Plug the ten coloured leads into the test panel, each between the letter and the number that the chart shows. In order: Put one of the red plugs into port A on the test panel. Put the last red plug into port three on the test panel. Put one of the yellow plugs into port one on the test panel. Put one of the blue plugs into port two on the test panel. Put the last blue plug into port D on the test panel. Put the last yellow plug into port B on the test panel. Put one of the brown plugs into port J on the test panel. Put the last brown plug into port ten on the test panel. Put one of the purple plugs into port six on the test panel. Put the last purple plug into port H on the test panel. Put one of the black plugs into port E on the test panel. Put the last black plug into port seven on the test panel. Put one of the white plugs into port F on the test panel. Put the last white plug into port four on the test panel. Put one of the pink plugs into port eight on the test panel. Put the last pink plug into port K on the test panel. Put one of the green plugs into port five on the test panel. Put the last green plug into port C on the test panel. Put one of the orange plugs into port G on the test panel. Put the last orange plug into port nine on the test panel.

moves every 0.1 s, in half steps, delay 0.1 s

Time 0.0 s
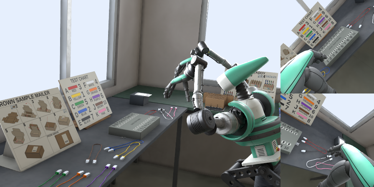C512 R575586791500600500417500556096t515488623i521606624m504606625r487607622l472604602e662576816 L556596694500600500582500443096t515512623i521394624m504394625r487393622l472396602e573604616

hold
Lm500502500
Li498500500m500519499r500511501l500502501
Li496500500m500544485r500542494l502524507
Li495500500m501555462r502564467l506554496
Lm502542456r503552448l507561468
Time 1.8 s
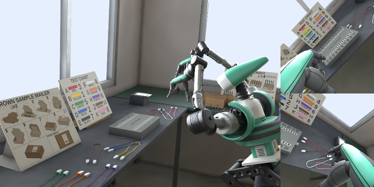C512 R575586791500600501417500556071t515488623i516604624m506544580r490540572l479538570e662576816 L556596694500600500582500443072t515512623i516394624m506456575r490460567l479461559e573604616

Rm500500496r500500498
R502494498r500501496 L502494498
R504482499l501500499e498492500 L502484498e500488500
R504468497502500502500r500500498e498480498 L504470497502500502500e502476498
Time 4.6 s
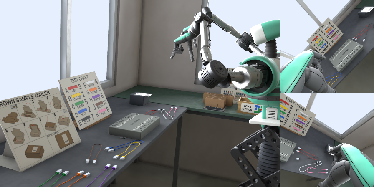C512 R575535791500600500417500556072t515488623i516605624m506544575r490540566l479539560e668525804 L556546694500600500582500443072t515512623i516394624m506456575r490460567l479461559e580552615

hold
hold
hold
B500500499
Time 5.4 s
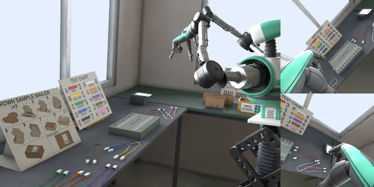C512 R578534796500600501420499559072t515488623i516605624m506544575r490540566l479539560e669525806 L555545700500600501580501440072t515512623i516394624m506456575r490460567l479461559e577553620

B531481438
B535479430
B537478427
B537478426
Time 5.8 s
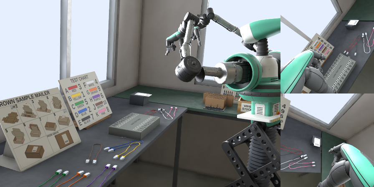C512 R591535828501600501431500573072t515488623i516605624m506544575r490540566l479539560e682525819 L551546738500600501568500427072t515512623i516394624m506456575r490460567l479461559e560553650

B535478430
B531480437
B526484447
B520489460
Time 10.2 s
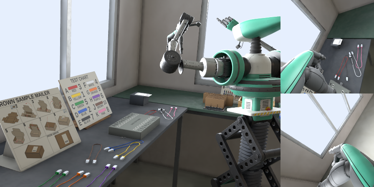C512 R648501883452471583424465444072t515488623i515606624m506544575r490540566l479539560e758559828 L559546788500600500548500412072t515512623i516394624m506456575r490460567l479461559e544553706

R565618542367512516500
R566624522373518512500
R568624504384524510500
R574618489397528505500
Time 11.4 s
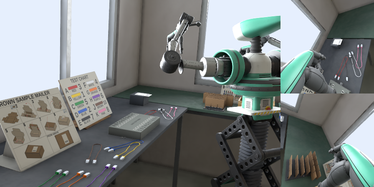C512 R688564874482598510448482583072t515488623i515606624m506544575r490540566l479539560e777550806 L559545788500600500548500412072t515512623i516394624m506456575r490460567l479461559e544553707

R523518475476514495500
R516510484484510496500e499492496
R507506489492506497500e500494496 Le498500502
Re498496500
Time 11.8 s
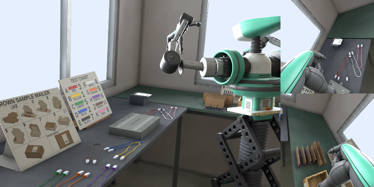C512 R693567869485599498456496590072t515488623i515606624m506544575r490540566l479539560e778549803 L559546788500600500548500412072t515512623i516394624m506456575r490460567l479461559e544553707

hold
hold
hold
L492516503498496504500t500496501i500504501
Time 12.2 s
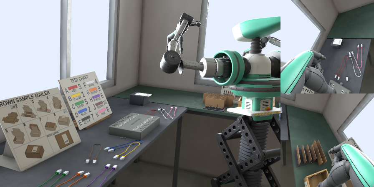C512 R693568868486599497456496590072t515488623i515606624m506544575r490540566l479539560e778548803 L559546788500600500548500412072t515512623i516394624m506456575r490460567l479461559e544553707

L481534508495494509500t500490501i500509501
L468562514492488517500t500489501i500511501
L458584517489484523500t500487500i500513500
L449606522485480526500t500488500i500513500
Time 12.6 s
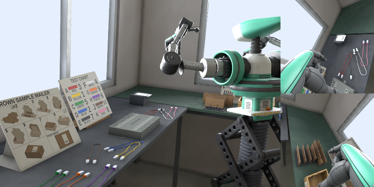C512 R693568868486599497456496590072t515488623i515606624m506544575r490540566l479539560e778548803 L554555789492600496553501415056t515502624i516405625m506456575r490460567l479461559e544554705

L444616525484480528500t500487500i500513500
L442620527482480530500t500486500i500513500
L440620525482478530500t500488500i500513500
L440622527480478528500t500490500i500512500
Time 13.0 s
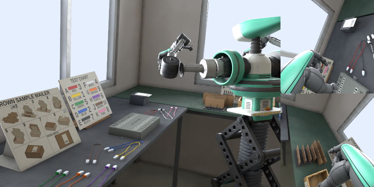C512 R693568868486599497456496590072t515488623i515606624m506544575r490540566l479539560e778548803 L542578793475595481564502423032t515486624i516422625m506456575r490460567l479461559e544559706

L440622527478478528500t500491500i500511500e500538548
L440622527478480528500t500492500i500504500e503538557
L440622527478480528500t500492500i500504500e506540561
L438624527477478525500t500497500i500503500e511546570
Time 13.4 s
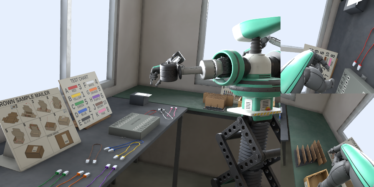C512 R693568868486599497456496590072t515488623i515606624m506544575r490540566l479539560e778548803 L529603798462585462574503433016t515475624i516433625m506456575r490460567l479461559e544567715

L438622529475478523500t500496500e519548577
L438624529475480523500t500496499i500504499m500500499r500500499e526550584
L442618527475482521500t499498500i499501500
L451604520480484518500t500497499i500503499
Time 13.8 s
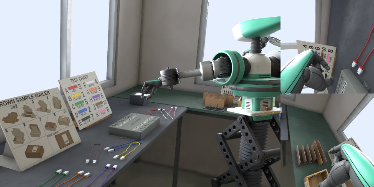C512 R693568868486599497456496590072t515488623i515606624m506544575r490540566l479539560e778548803 L516628802457569442583504444009t515470624i516437625m506456574r490460566l479461559e547576730

L464586516486488514500t501493498i501507498m500500498r500500498l500499498
L479566509493494509500t500501500i500499500m500500501r500500501l500499500
L491548505i499497501m500500501r500500501l500500501
L498526500r500500501
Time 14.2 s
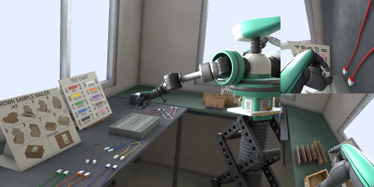C512 R693568868486599497456496590072t515488623i515606624m506544575r490540566l479539560e778548803 L510643804457560432587505450003t516466623i516441624m506456573r490460565l479461558e554585744

L500510500
hold
hold
L498516498t500498500i500501500
L493532493t500496499i500504499r500500499l500500499
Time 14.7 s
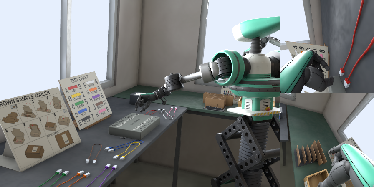C512 R693568868486599497456496590072t515488623i515606624m506544575r490540566l479539560e778548803 L510646804457560433586506450009t515470624i515436625m506456574r490460566l479461560e556586744

L493540493t500499500i500501500l501500500
L495536495t500497499i500503499
L498534498t501492498i501507498m500500497r500500497l500499498
L498528500t501487496i502512496l500500497
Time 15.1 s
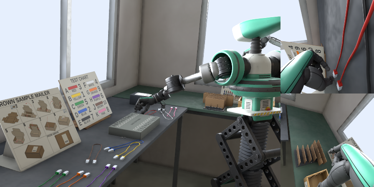C512 R693568868486599497456496590072t515488623i515606624m506544575r490540566l479539560e778548803 L509652803457560433586506450006t515468624i515438625m506456574r490460566l479461559e557589745

L500516502502502500500m500500497r500500497l501500497
Lt503490497m500500497r500500497l501499498
Lt505492498i501508498m500500497r500500497l501499498
R498500502 Li501507498m500500497l500500498
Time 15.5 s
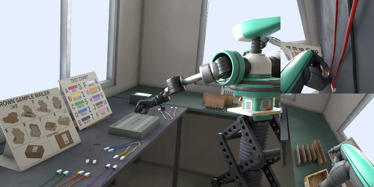C512 R693567868486599497456496590072t515488623i515606624m506544575r490540566l479539560e778548803 L509656803456560433586507450001t512465623i516442624m506456571r490460562l479461556e559591746

Lm500500497r500500497l500500498
Lt506490497i502508497m500500497l500500498
L500504498t506489497i502510497m500500497r500499497l500499498
Lm500500497l500499498
Li501510497m500500497
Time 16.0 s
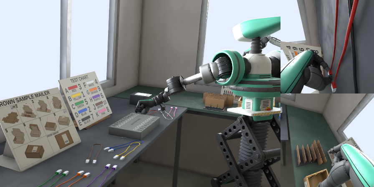C512 R693568868486599497456496590072t515488623i515606624m506544575r490540566l479539560e778548803 L509656803456560433586507450001t513465623i516442624m507456566r490460558l479460553e558591746

Lm500499498r500499499l500499499
L500502500
L500484500
L502460500500502498500r499499499e481476488
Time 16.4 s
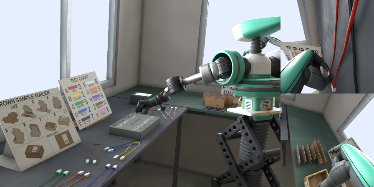C512 R693568868486599497456496590072t515488623i515606624m506544575r490540566l479539560e778548803 L509656803456560433586506449001t514465623i516442625m507455563r490459557l478458551e558591746

L501426504500508500500t503492498i501508497
L505400511500514500500t500493498i501507497r500498499
L506376517500520500500t498496499i500503499
L507364521498524498500t498496499i500504499r500499500
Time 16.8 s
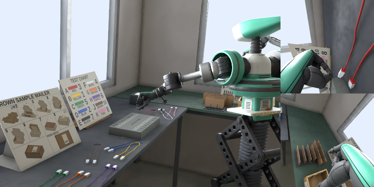C512 R693568868486599497456496590072t515488623i515606624m506544575r490540566l479539560e778548803 L509640805452561437582506443000t518458621i517448622m507455563r490457556l478458551e553584741

L509358523498528500500t498504503i499495503m500502511r500503510l501503508e470440466
L509358525500532500500t498503503i499497503e474440469
L507358525500534500500t499501502i500499502e480444469
L505356523500534498500t499497501i500503501r500500503e485448472
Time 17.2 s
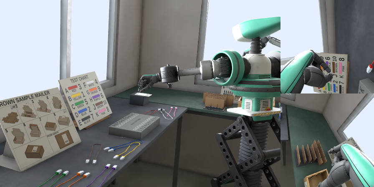C512 R693568868486599497456496590072t515488623i515606624m506544575r490540566l479539560e778548803 L510611811439561449568506427000t515461624i516444626m507457573r490460564l479461558e547573734

L502388516500526498500t500496500i501505500l500500501
L499444506t500494498i501507498r499500500
L498488502t501488496i502513495m500500497r500500497l500499498
Lt501485495i502515494l501500497
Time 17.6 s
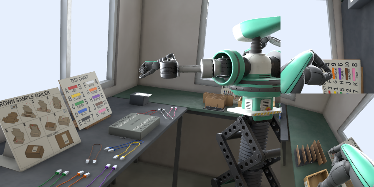C512 R693568868486599497456496590072t515488623i515606624m506544575r490540566l479539560e778548803 L510593814433561458557506418000t515458624i517447626m507457574r490460566l479461560e545565729

Lt501495499i501505499m500500497r500500497l501499497
L502500500500500502500i501504499m500500497r500500497l501500498
L502500498t501496498m500500497r500500497l500500498
Lt500497499i501504499r500499498l500499498
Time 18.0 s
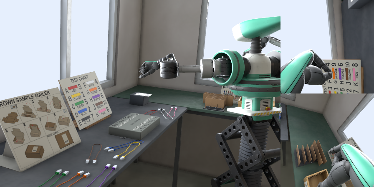C512 R693568868486599497456496590072t515488623i515606624m506544575r490540566l479539560e778548803 L510593814433561458557506418000t515458625i517448626m507457570r490460562l479461556e545565729

Lt500496498m500499500r500499500l500499500
L500500500m500500502r500499501l500500501
Lt501495498m500500501
Li501504498
L500506500500498500500t500496499i500503499
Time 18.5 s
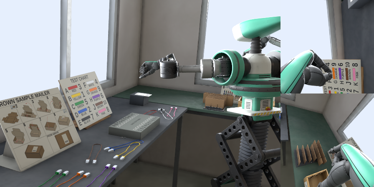C512 R693568868486599497456496590072t515488623i515606624m506544575r490540566l479539560e778548803 L510593814433561458557506418000t515459624i517448626m507457570r490459561l479460556e545565729

L498522498500494500500t500503500i499497500m500500502r500500502l500500501
L497548494500488500500t500510500i499490501m500500504r500501503l501501502
L493576489500480500500t500513500i499487500m500500505r500501503l501501503
L492600485500474500500t500510500i499490500r500500502l500500502
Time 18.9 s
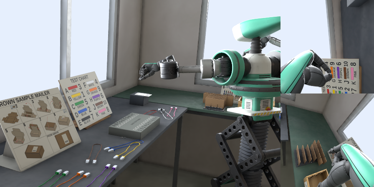C512 R693568868486599497456496590072t515488623i515606624m506544575r490540566l479539560e778548803 L510598813435561455560506420000t515462624i516445626m507457571r490459563l479461557e546567731

L490618485500470500500r500500502
L490624483500468500500t500501500l500500501e522546537
L490626483500470500500e525544539
L492614485500472500500e528542538
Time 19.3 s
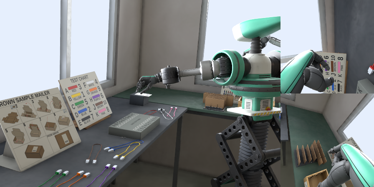C512 R693568868486599497456496590072t515488623i515606624m506544575r490540566l479539560e778548803 L508621809445561442575506434011t515471624i516435626m507457575r490460566l479461559e549576737

L494598487500478500500e528540534
L497576494502486500500e523532525
L498556498
L498536498t500499500
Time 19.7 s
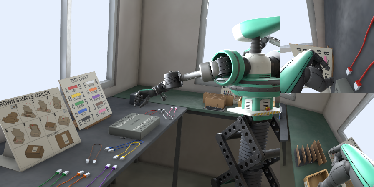C512 R693568868486599497456496590072t515488623i515606624m506544575r490540566l479539560e778548803 L508641806455561434585506447011t515471624i515435626m507457575r490460566l479461559e554584744

L500518498
hold
hold
hold
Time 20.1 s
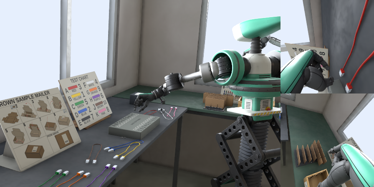C512 R693568868486599497456496590072t515488623i515606624m506544575r490540566l479539560e778548803 L508646806455561435585506448010t515471624i515435626m507457575r490460566l479461559e556586745

hold
L496516498498498500500
L495532495
L495540493498498502500
L497538496500498502500
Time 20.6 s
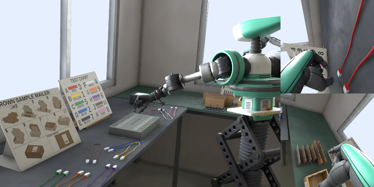C512 R693568868486599497456496590072t515488623i515606624m506544575r490540566l479539560e778548803 L507649805456561434586505448010t515470624i515435626m507457575r490460566l479461559e557587746

L498534498
L500528500
L500516500
hold
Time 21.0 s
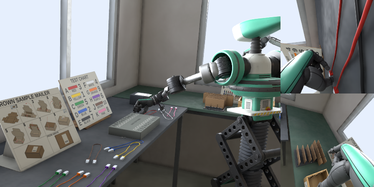C512 R693568868486599497456496590072t515488623i515606624m506544575r490540566l479539560e778548803 L507656805456560433586506449010t513470624i515435626m507457575r490460566l479461559e559590748

Lt504500501
Lt504501501
Lt504498501i501504500
Lt504495500i501506500
L500504498t503494500i501507500
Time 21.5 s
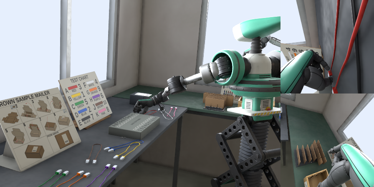C512 R693568868486599497456496590072t515488623i515606624m506544575r490540566l479539560e778548803 L507656805456560433586506449009t512469625i515435626m507457575r490460566l479461559e560590748

Lt503493500i501509499
Lt503494500i501510499
Lt503494500i502510499
Lt503496499i501508498
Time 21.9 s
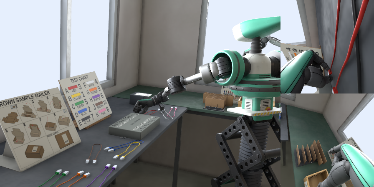C512 R693568868486599497456496590072t515488623i515606624m506544575r490540566l479539560e778548803 L507656805456560433586506449002t512465625i515439627m507457575r490460566l479461559e560590748

Lt503491497i502512496m500500498r500500498l500499499
Lt504485494i503517493m500500497r500500497l501500497
Lt504484494i504519493m500500497
Lm500500497r500500497l501500497
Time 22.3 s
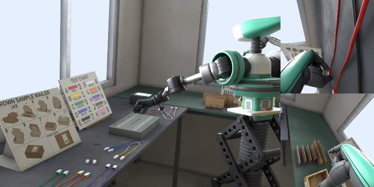C512 R693568868486599497456496590072t515488623i515606624m506544575r490540566l479539560e778548803 L507656805456560433586507449000t513463624i515440627m507457573r490460565l479461558e560590748

Lt503485495m500500497r500500497
Lt502486495m500500497l500500498
Li502520493m500500497r500500497l500500498
hold
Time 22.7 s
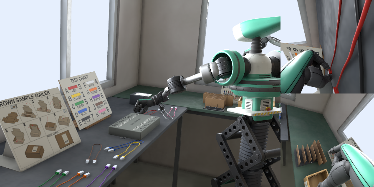C512 R693568868486599497456496590072t515488623i515606624m506544575r490540566l479539560e778548803 L506656805456560433586507449000t513462624i517440627m507456569r491460561l479461555e560590748

Lm500500497r500500497l500499498
L502506500
L502498500m500500497r499499498l500499498
L502486500
